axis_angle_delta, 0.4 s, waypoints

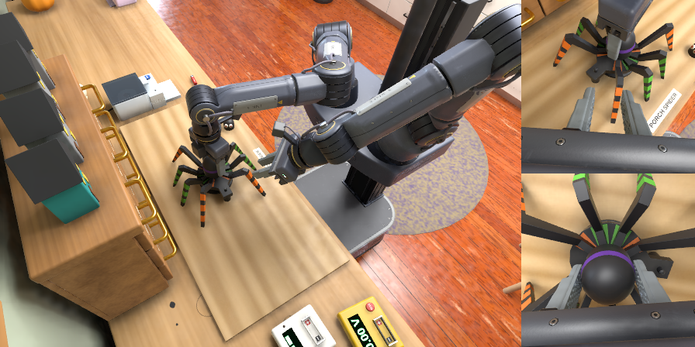R 590 -38 85, 1 0 -100, -21 98 0, 58. L 515 92 167, 44 -55 -71, -78 -63 0, 30. Base. Camera 769 497 821, -31 -49 -82, -85 53 0

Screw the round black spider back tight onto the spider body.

right position: 0.0 0.1 -0.8; rotation: -0.81 0.59 0.00 0.6; gripper: 6.9
left position: 0.0 0.0 0.0; rotation: -0.36 0.43 -0.83 0.1
base: 0.0 0.0 0.0
